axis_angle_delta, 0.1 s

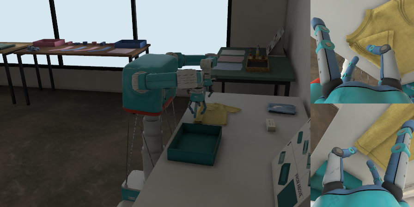R 332 -107 67, 0 0 -100, 100 7 0, 37, tips 0 -26 123, 94 0 111, 0 25 123, -97 0 108. L 325 179 74, -1 0 -100, 100 6 -1, 30, tips 0 22 122, 92 0 112, 0 -22 122, -95 0 110. Base. Camera 699 -1791 781, -33 88 -35, 94 34 -4

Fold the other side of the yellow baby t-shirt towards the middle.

right position: 2.9 0.2 0.6; gripper: 1.2; thumb: 0.0 1.3 -0.5; index: -0.1 0.0 0.0; middle: 0.0 -1.9 -0.8; ring: 0.4 0.0 0.3
left position: 3.7 -0.6 0.6; rotation: 0.46 -0.55 -0.70 0.1; gripper: 1.9; thumb: 0.0 -0.1 0.0; index: 0.4 0.0 -0.4; middle: 0.0 0.2 0.0; ring: -0.2 0.0 -0.2
base: 0.0 0.0 0.0
